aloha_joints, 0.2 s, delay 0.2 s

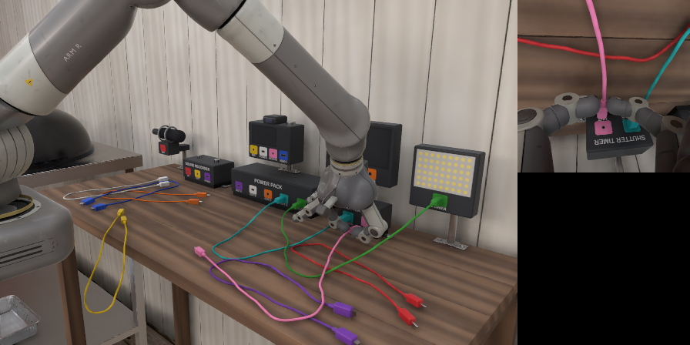R joints 52 42 19 92 3 42 -150, 633 -332 34, 38 14 -91, -3 99 14, 6, tips 0 -17 157, 30 122 159, 0 13 160, -30 127 155. Torso joints 718. Base. Camera -116 -783 392, 70 67 -25, 69 -72 0
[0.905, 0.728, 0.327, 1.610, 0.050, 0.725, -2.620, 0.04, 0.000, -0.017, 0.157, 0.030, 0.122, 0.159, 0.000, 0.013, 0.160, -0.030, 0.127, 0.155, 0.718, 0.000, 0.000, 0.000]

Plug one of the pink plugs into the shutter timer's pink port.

[0.984, 0.752, 0.411, 1.639, 0.141, 0.661, -2.671, 0.00, 0.000, -0.005, 0.151, 0.030, 0.126, 0.155, 0.000, -0.006, 0.148, -0.030, 0.127, 0.155, 0.718, 0.000, 0.000, 0.000]
